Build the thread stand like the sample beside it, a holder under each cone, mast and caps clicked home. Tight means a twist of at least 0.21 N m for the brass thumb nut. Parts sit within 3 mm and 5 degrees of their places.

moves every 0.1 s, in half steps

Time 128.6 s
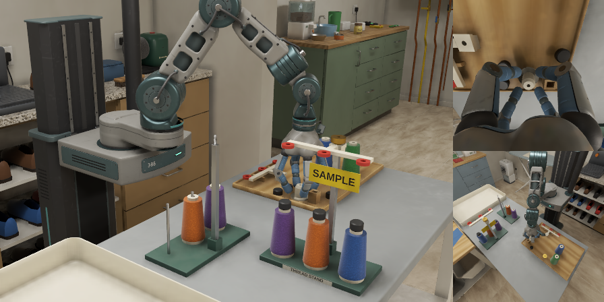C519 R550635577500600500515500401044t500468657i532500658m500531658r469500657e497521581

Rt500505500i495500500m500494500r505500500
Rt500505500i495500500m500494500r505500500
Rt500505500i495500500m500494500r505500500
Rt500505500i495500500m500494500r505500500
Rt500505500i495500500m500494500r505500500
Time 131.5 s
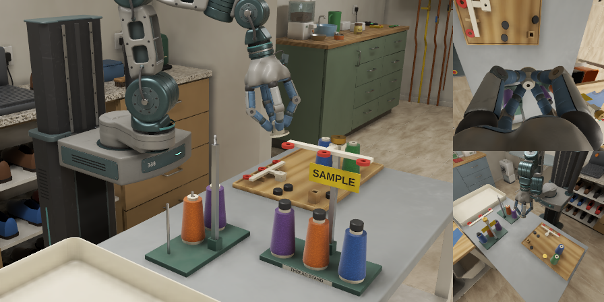C519 R529586558527596488516483403020t500480657i520500657m500519658r480500657e446511581

R419472430486496476500e373520503
R417470429486498480500e386524514
R419466432487498484500
R420462434489498490500
R422460435489500496500
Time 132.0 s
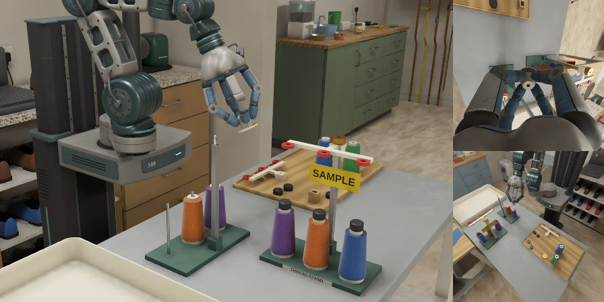C519 R508577539542588478514469406020t500480657i520500657m500519658r480500657e417516585

R422460435490500503500
R424466434493500508500
R424482428499498515500
R426502422505498521500
R433526420512496526500
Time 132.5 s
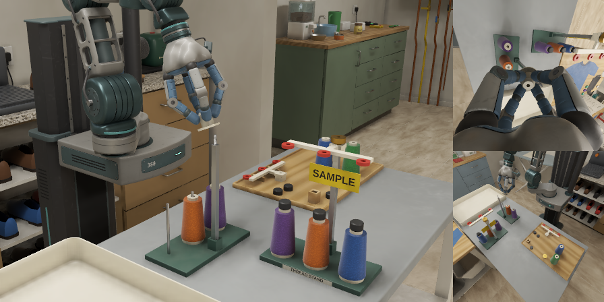C519 R487572520532592477520470407020t500480657i520500657m500519658r480500657e415514587

R442544421517496530500
R447556423519496530500
R452560427521496531500
R453560430519496530500
R459560438518496528500
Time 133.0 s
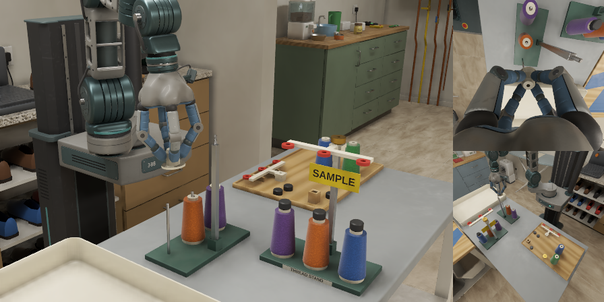C519 R474586502509599494528492404020t500480657i520500657m500519658r480500657e430510567

R473556458512498519500
R488550481505500510500
R498532495
R502514501
R502504501
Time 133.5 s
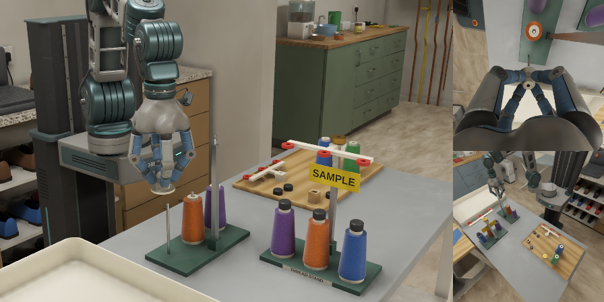C519 R470596497500600500530500405020t500480657i520500657m500519658r480500657e436512557

hold
hold
R505518508
R509536516
R509540516
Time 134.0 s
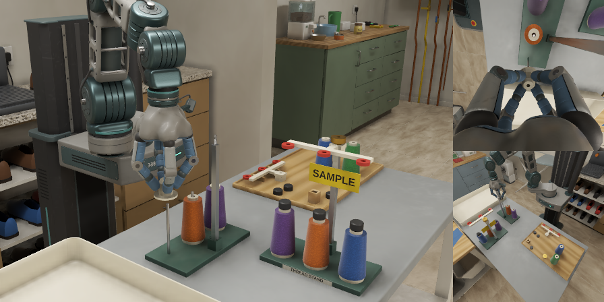C519 R471600498500600500530500405020t500480657i520500657m500519658r480500657e437512557

R505534510
R502524505
R501518503
R500510500
R500506500
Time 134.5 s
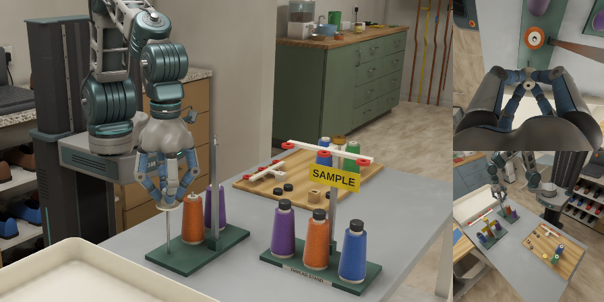C519 R472607500500600500530500405020t500480657i520500657m500519658r480500657e438512556

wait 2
R500500500
hold
R500504500
R500522500e498504489
R500546500
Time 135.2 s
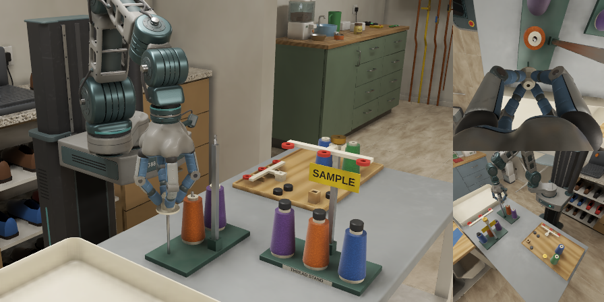C519 R472610500500600500530500404020t500480657i520500657m500519658r480500657e438512555

R500570500
R500582500
R500580500
R500570500
R500554500
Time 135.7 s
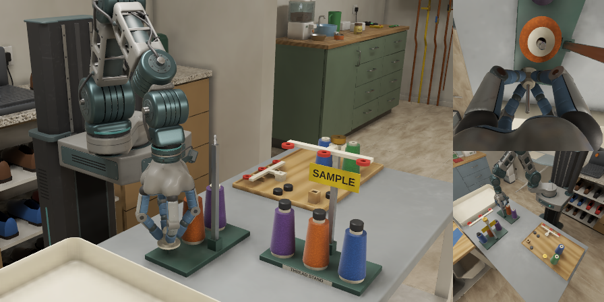C519 R472630500500600500530500405020t500480657i520500657m500519658r480500657e443516546

R500538500
R500522500
R500512500
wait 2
Rt500510495i484500491m500482490r517500491
Rt500503498i494500497m500494497r506500497
Rt500499500i501500500m500501500r499500500
Rt500497500i503500500m500503500r497500500
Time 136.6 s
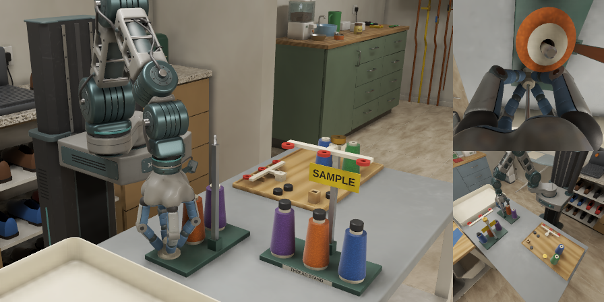C519 R472634500500600500530500405022t500479657i521500657m500520658r479500657e445518543

Rt500495500i505500500m500505500r495500500
Rt500489500i511500500m500513499r489500500
Rt500492500i509500500m500511499
Ri506500500m500507500r494500500
Rm500502500
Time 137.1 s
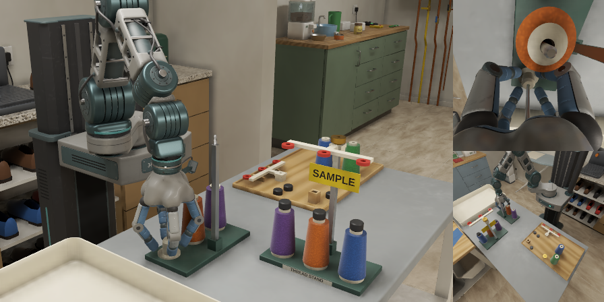C519 R472634500500600500530500405043t500469657i531500657m500531657r469500658e445518543

hold
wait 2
R500476500
R500450500498500499500
R499424502
R499408502498500499500
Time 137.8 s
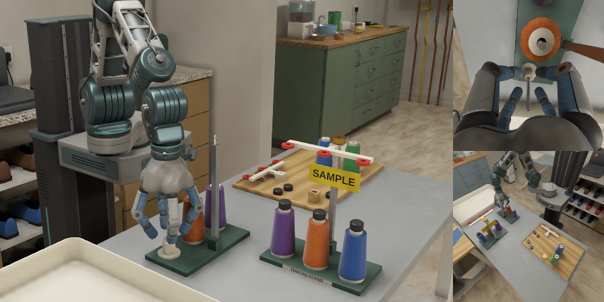C519 R472625500500600499530499405045t500468657i532500657m500532657r469500657e442515549

R500396500497500497500
R500392500
R500390500498500499500e470488540
R502390501498500499500
R500390500498500499500
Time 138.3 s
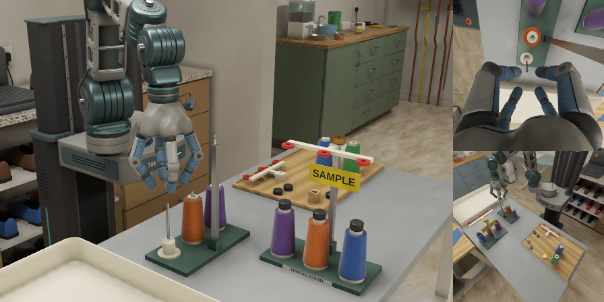C519 R472599500502600496530496405045t500468657i532500657m500532657r469500657e433511561

R501392503499500497500
R509400510496500494500
R517416519493500491500
R526450527491500488500
R529482530494500487500
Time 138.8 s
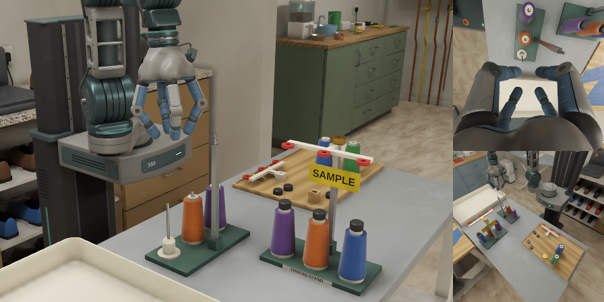C519 R475573503509599490529488405045t500468657i532500657m500532657r469500657e429510570

R521500523497500490500
R510502512498500493500
hold
hold
hold
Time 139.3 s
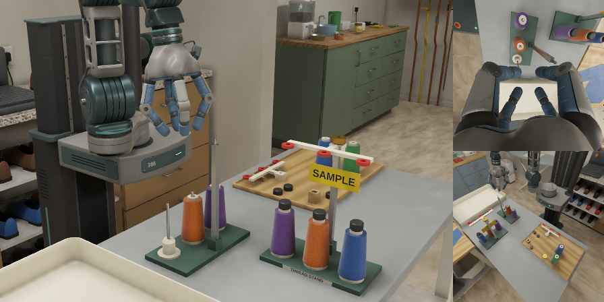C519 R478573506514598488528485405045t500468657i532500657m500532657r469500657e427510573

Rt500497501i505500502m500503501r495500502
Rt500482505i523500505m500517505r479500504
Rt500460505i554500502m500540505r446500502
Rt500450500i577500486m500553500r422500486
Rt500457495i563500482m500546495r436500482
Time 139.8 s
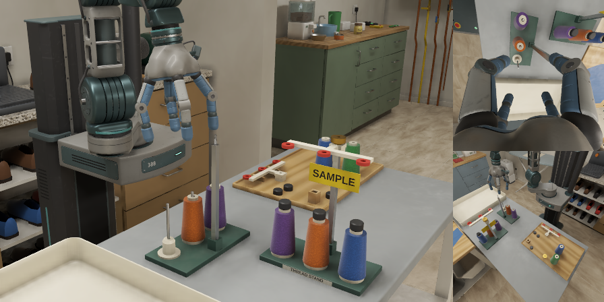C519 R478573506514598489528485405097t500440663i566500663m500557663r436500663e427510572

hold
Ri515500490r484500490
Ri512500491r491500493
Ri509500492r492500494
R510496508499500497500t500512500m500488500r493500494
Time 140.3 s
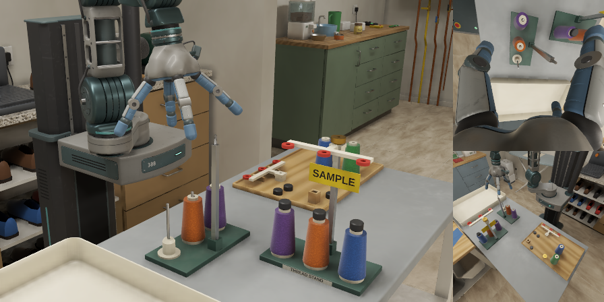C519 R478573506514598489528485405160t500407657i622500640m500593657r380500642e427510572

R524490522496498492500
R543482539495496485500t500511500m500488500r498500498
R557476553495496479500t500511500m500489500
R566474563494494475500t500512500m500489500
R573472569493494474500t500511500m500489500e468508529
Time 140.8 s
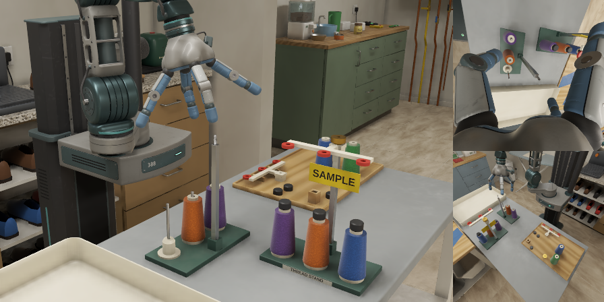C519 R490569517528595485528477407130t500426658i624500638m500575658r376500638e423511579

R574470570493494474500t500511500m500489500
R574470570493494472500t500511500m500489500
R576474571493494474500t500511500m500489500
R576478572494492476500t500511500m500489500
R575484574497492480500t500512500m500489500
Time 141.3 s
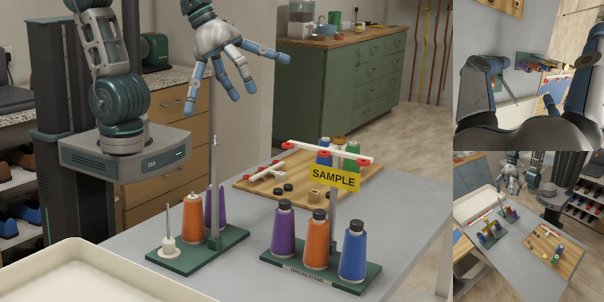C519 R511561536550584481526464411097t500443658i624500638m500559658r376500638e417514585

R575492574499494480500t500512500m500488500
R574500576501494485500t500512500m500488500
R574506578502492488500t500506500m500488500
R569512579505492491500t500505500m500494500
R567518578508492495500t500501499m500498499
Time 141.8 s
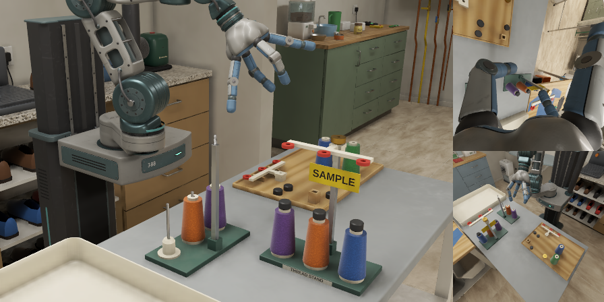C519 R529561554561578484527461412068t500457658i624500638m500544658r376500638e421517583

R567524580510492497500t500506499i499500501m500493498r501500501
R565528579510490497500t500501500i499500500m500497500r499500500
R560532580511492498500i500500499
R557536583513492500500i501500499
R554540584513492500500
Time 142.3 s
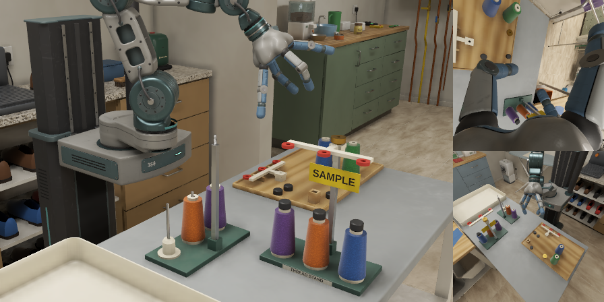C519 R546568576563577496532469410061t500460657i623500638m500540658r375500638e434514581

R553542583513492500500
R547546581515492501500
R544548582516492502500
R542550582516494502500
R542550582516494502500
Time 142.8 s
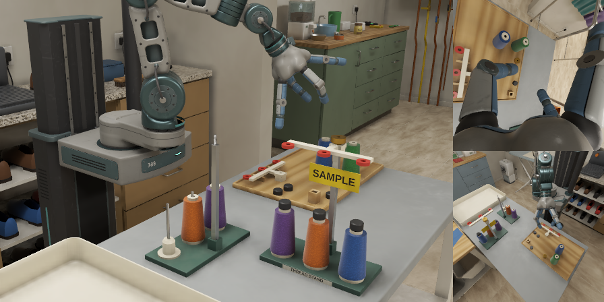C519 R560582601561578511539483409061t500460658i625500638m500540658r375500638e452511584

R542552582516492502500
R542552582516492502500
R541550579516494502500
R538550576514494503500
R532548559512494502500
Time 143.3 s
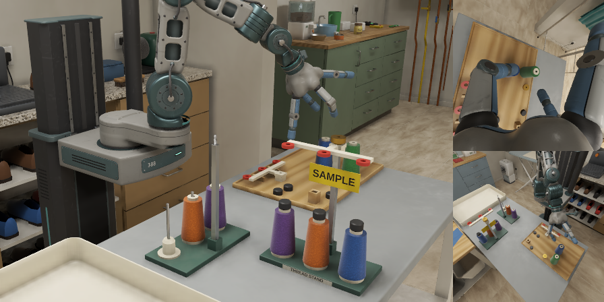C519 R570594621558578525544496410061t500460658i625500638m500540658r375500638e472510591

R519546535
R508536514
R501520503503500499500
R501508498
hold
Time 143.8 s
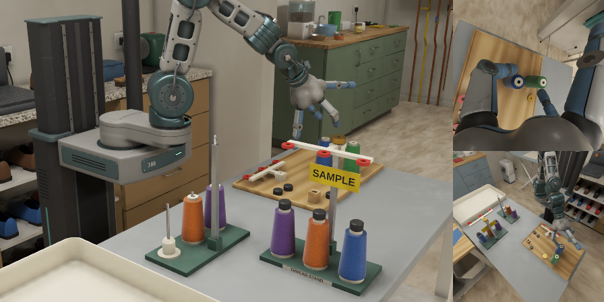C519 R574603628557577530546500411061t500460658i625500638m500540658r375500638e480512593

hold
R500500500
hold
R498512499
R497534501
R497552501
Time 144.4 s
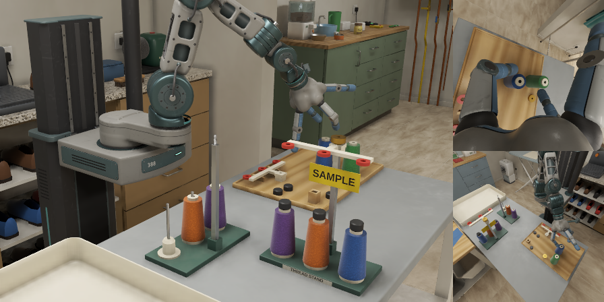C519 R573606628557577530546500411061t500460658i625500638m500540658r375500638e481512593

R499562502
R500558500
R500548500e532516501
R498534499
R499518497
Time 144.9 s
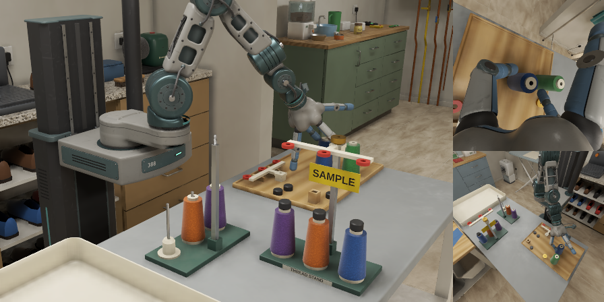C519 R573620628557577530546500411061t500460658i625500638m500540658r375500638e490516595

R500508500
hold
hold
hold
Rt500505500m500494500
hold
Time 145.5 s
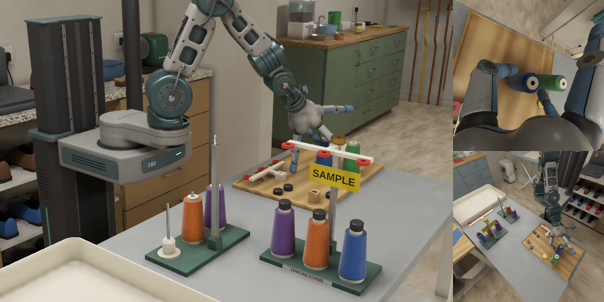C519 R573621628557577530546500411059t500461658i625500638m500539658r375500638e491516595

Rt500505500m500494500
Rt500505500m500494500
Rt500505500m500494500
Rt500505500m500494500
Rt500505500m500494500
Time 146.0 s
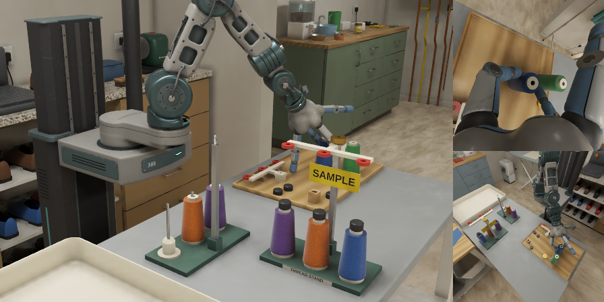C519 R573621628557577530546500411043t500469658i625500638m500531658r375500638e491516595

Rt500505500m500494500
Rt500501499m500498499
Rt500506497i497500503m500490495r502500502
Rt500512495i493500506m500481491r505500505
Rt500515493m500476488r507500506
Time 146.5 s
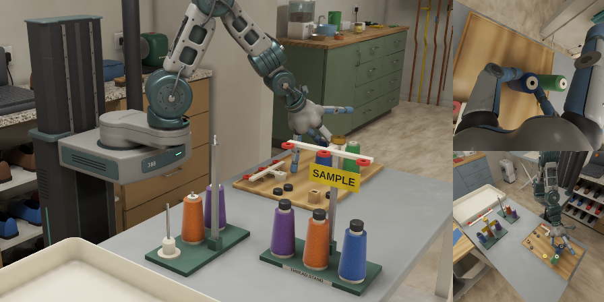C519 R573621628557577530546500411035t500472657i621500641m500527657r378500640e491516595

Ri493500506m500478489r507500506
Ri493500505r507500505
Ri493500505m500477489r507500505
Ri493500505r507500505
Ri493500505r507500505
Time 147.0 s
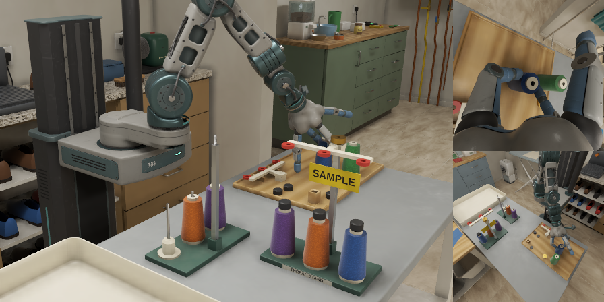C519 R573621628557577530546500411035t500473656i611500649m500527657r389500648e491516595

R500486500i493500505r507500505
R500462500i494500504r507500504
R500434500
R498412499i499500500
R499398497i501500499r504500502
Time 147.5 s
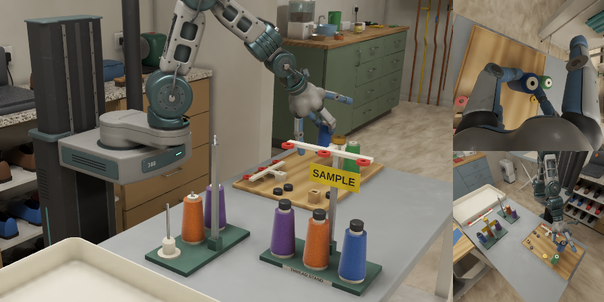C519 R573606628557577530546500411035t500473656i604500653m500527657r397500653e483513593

R498392493i500500499r505500502
R494394481497502501500i497500501
R488398464497506503500i495500502r504500502
R478410445494510504500i494500503
R472430426494512504500
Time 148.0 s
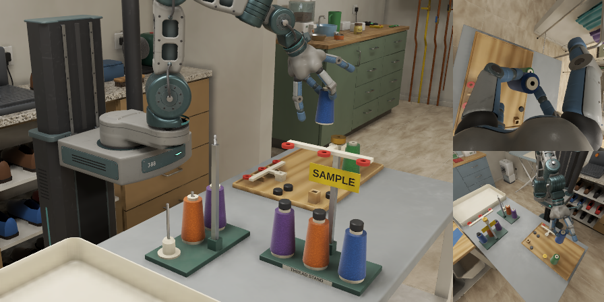C519 R570582620557578525542499409035t500473656i601500654m500527657r402500656e466510588

R467452411492514505500
R464470400492516505500
R463482397492518505500
R461488396492518505500
R458490399492518505500
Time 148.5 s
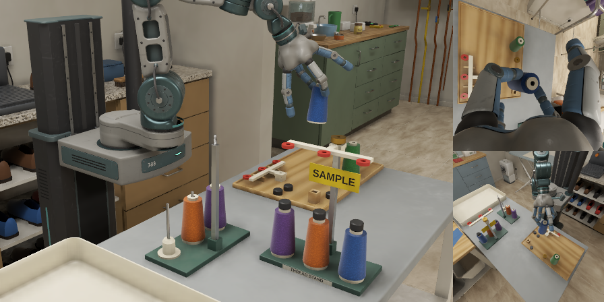C519 R560574592556582510527493404035t500473656i598500656m500527657r403500656e453510584

R453488402490518505500
R449484402492518505500
R445480405492518504500e453504489
R441478410495516502500
R435474415495516502500
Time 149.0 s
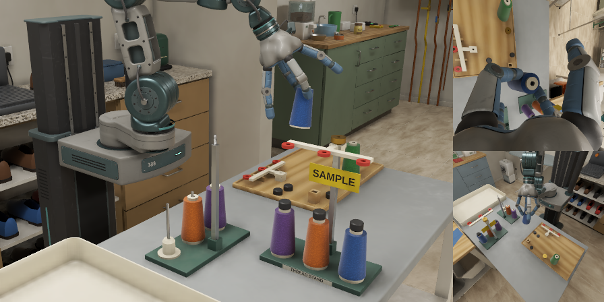C519 R547570569555584497514488402035t500473656i598500656m500527657r403500656e440511582

R432472419495516502500
R428470424497516501500
R422468429499516502500
R419466432499516502500
R418464438500516500500
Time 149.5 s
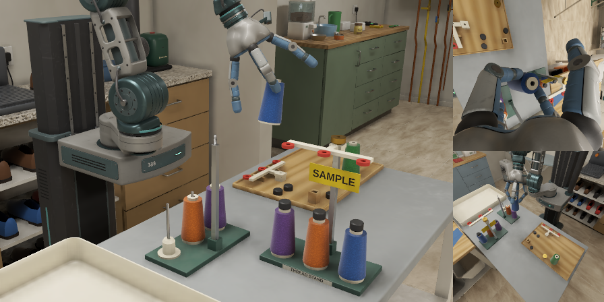C519 R527562549553584488500486401035t500473656i598500656m500527657r403500656e427514584

R414462443500514500500
R413460442500514500500
R413462442502514501500
R415466441503514499500
R414474439503514497500
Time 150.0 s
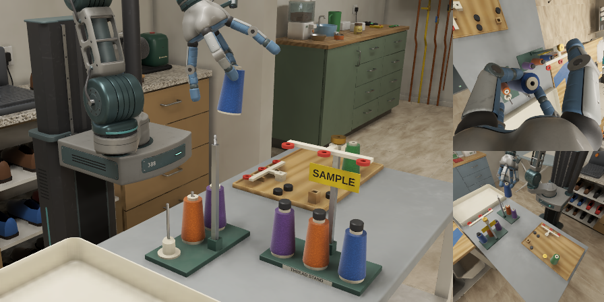C519 R504552533551584482486487402035t500473656i598500656m500527657r403500656e417514586

R413482434504514495500
R417492429505514491500
R422504422506512489500
R423514420507512488500
R428530423507512488500
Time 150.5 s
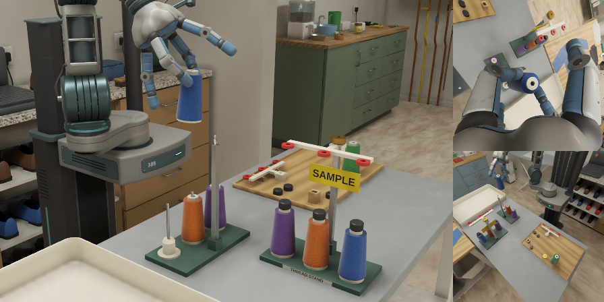C519 R481551512556580479473494404035t500473656i598500656m500527657r403500656e411510582

R436550430507512488500
R450572443506508489500
R465590462503506492500
R480600480501504496500
R494602493e495500490
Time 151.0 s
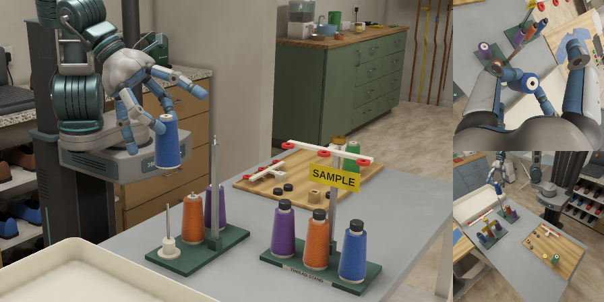C519 R471573500561576479467500406035t500473656i598500656m500527657r403500656e409510577

R498592499
R499572502
R501546503
R501524503
R500510500
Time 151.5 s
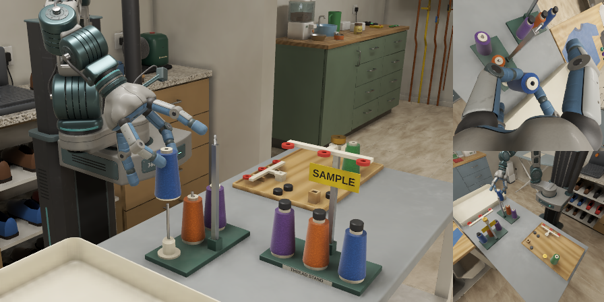C519 R471587500561576479467500406035t500473656i598500656m500527657r403500656e409510573

hold
hold
hold
hold
R500520500
R498542499
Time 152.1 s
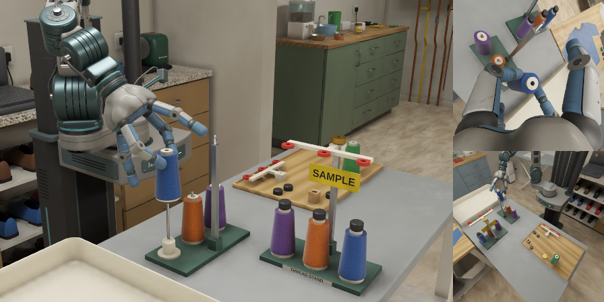C519 R471589500561576479467500406035t500473656i598500656m500527657r403500656e410510573

R498562499
R498570499
R500570500
R500560500
R499550502
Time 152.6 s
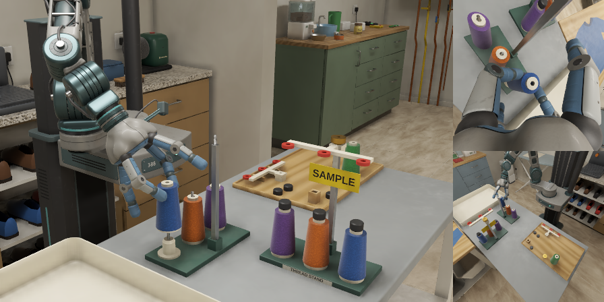C519 R471605500561576479467500406035t500473656i598500656m500527657r403500656e412511563

R499544502t500513495m500476488
R500540500
R500538500
R499532502
R499524502
